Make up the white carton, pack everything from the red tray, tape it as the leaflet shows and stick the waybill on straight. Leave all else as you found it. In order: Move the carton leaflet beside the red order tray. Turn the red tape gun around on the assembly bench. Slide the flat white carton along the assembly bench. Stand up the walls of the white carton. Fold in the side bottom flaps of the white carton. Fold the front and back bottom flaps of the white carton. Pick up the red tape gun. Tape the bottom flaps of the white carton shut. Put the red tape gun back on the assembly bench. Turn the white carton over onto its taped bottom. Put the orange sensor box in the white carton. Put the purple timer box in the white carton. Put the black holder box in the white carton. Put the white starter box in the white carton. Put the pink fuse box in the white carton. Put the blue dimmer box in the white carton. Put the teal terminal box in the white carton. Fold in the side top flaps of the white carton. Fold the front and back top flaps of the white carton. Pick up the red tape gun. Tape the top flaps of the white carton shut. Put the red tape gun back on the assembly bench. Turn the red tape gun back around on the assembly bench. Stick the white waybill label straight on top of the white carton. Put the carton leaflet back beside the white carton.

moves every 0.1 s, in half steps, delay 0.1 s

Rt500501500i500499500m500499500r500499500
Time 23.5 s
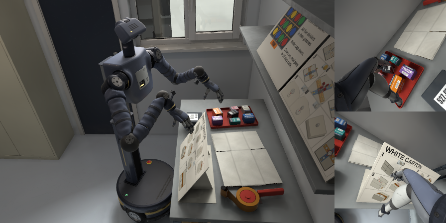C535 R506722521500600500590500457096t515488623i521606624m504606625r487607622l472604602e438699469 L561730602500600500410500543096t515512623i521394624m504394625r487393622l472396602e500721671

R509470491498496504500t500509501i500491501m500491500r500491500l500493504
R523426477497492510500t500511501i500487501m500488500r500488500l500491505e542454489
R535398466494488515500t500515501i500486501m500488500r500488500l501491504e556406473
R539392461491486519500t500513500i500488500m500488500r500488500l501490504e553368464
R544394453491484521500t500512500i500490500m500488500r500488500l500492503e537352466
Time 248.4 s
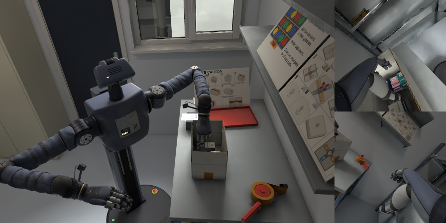C535 R438701385550587494586450489089t515495624i521599625m504599625r487599622l472599605e320682416 L527719494493600501510500599084t514503624i524404626m506404625r490459563l478461556e531675597

L500404498
L500452498l500500502
L500488500l500500502
hold
hold
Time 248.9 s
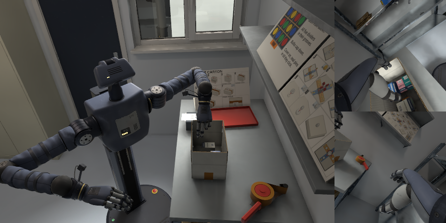C535 R439701384549587494586450489089t515495624i521599625m504599625r487599622l472599605e320682416 L527706494493600501510500599084t514503624i524404626m506404625r490460566l478461559e532675595

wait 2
Lt501501500i499498500m500499500r500500501
Lt501504500i499495500m499497500r500502512l501502506
Lt500507499i498493499m499493500r499493537l501500526
Lt500508499i498493499m498492500r496461553l497476546
Lm499493500r498435541l493440538
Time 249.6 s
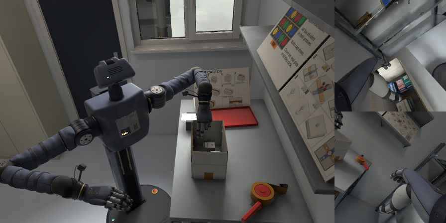C535 R438701384550587494586450489089t515495624i521599625m504599625r487599622l472599605e320682416 L527706494493600501510500599095t515508624i522398625m505399626r489460592l480464576e532675595

Lr499441518l490438517
Lr500472501l495459497
Lr500489498l500485494
Ll502495497
hold
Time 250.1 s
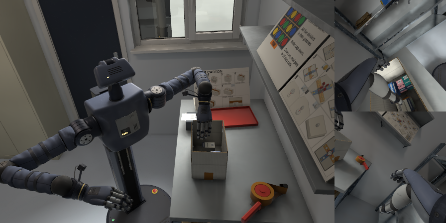C535 R438701384550587494586450489089t515495624i521599625m504599625r487599622l472599605e320682416 L527706494493600501510500599096t515512623i521394624m504394626r487395622l472397603e533675595

hold
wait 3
R500492500e500494500 L500492500e500494500
R500480500e500480500 L500480500e500480500
R500464500e500466500 L500464500e500468498
R500452500e500458500 L500452500e502464496
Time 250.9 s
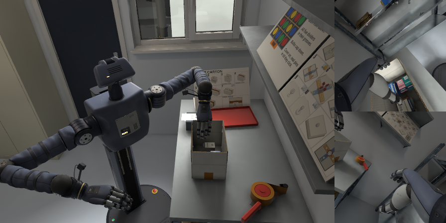C535 R439696384549587494586450489089t515495624i521599625m504599625r487599622l472599605e320678416 L527702494493600501510500599096t515512623i521394624m504394626r487394622l472396602e533672595

R500458500e500462500 L500458500e502466498
R500464500e500464500 L500464500e500468498
R500470500e500468500 L500470500e500468500
R500466502e500468500 L500466500e500468500
R500464502e500468500 L500466500e500466500
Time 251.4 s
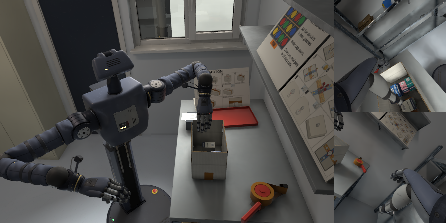C535 R439687384549587494586450489089t515495624i521599625m504599625r487599622l472599605e320668416 L527693494493600501510500599096t515512623i521394624m504394626r487394622l472396602e533663594

R500468500e500468500 L500466500e500466500
R500470500e500468500 L500470500e500468500
R500470500e500468500 L500470500e500468500
R500468500e500468500 L500468500e500468500
R500468500e500470500 L500468502e500468502
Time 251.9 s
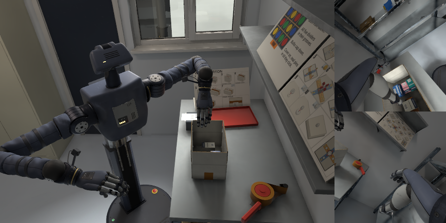C535 R439679384549587494586450489089t515495624i521599625m504599625r487599622l472599605e320659416 L527684494493600501510500599096t515512623i521394624m504394626r487394622l472396602e533654594

R500472500e500468500 L500472502e498466502
R500480500e500474502 L500480500e498466504
Re498490502
hold
L500502500
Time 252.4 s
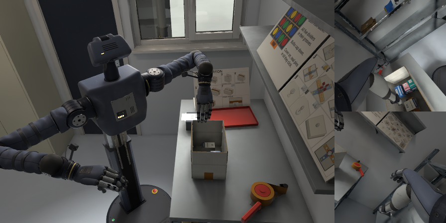C535 R438674384550587494586450489089t515495624i521599625m504599625r487599622l472599605e320655416 L527679494493600501510500599096t515512623i521394624m504394626r487394622l472396602e533648595

R500498500
hold
hold
hold
hold
hold
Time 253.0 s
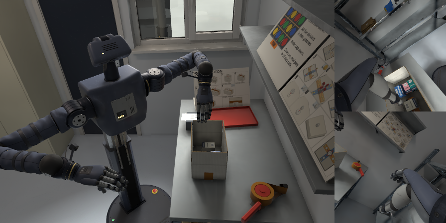C535 R438674384550587494586450489089t515495624i521599625m504599625r487599622l472599605e320655416 L527679494493600501510500599096t515512623i521394624m504394626r487394622l472396602e533648595

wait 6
R490518497500498498500t500494499i500504500m500505500r500506500l500504498e499530506 L477510459487518508500t500490501i500509501m500505499r500505500l500503502
R483536492499496496500t500492498i500506499m500507500r500507500l500506497 L452520417474536515500
R477548487501494496500t500494499i500506499r500507500 L443526396469544518500i500507501m500505500r500505500
R477546487501494496500 L443526392467544520500t500494500i500505500m500506500r500505500l500503501
R479546489501496496500t500499500 L443526394467542520500t500493500i500505500m500506500r500505500l500503502
